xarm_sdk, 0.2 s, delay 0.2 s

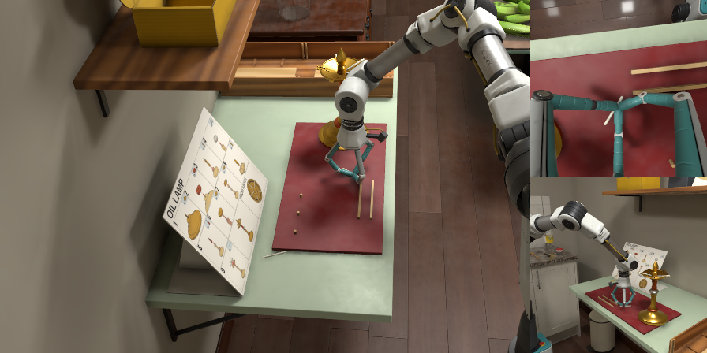R 378 -606 809, 0 0 -100, 65 76 0, 1, tips 0 -8 166, 6 3 167, -5 3 167. Base. Camera 384 891 2134, 12 -75 -65, -99 -8 -10
arm.set_servo_cartesian([378.0, -605.9, 808.6, 180.0, 0.0, 139.6])
arm.set_gripper_position(4)
arm.move_thumb(0.0, -7.9, 165.8)
arm.move_index(5.6, 2.8, 167.4)
arm.move_middle(-5.4, 2.9, 167.4)
base.move(0.0, 0.0, 0.0)

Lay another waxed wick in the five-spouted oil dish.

arm.set_servo_cartesian([384.9, -607.9, 859.3, 179.6, -0.6, 135.6])
arm.set_gripper_position(2)
arm.move_thumb(0.0, -5.5, 165.0)
arm.move_index(0.7, 0.7, 164.7)
arm.move_middle(-1.5, 0.4, 164.9)
base.move(0.0, 0.1, 0.0)
